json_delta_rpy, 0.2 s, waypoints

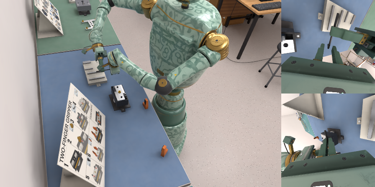R 410 -220 141, 29 77 -57, -19 -53 -82, 5. L 360 -197 139, -20 -52 -83, -28 -78 56, 25. Base. Camera 948 716 1040, -47 -52 -71, -78 62 7

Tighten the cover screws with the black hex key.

{"right": {"position": {"x": 0.1, "y": 0.5, "z": 0.3}, "grip": 0.00}, "left": {"position": {"x": -0.1, "y": 0.5, "z": 0.0}, "rotation": {"roll": -0.1, "pitch": -0.1, "yaw": 0.1}}, "base": {"forward": 0.0, "left": -0.1, "turn_left": 0.0}}
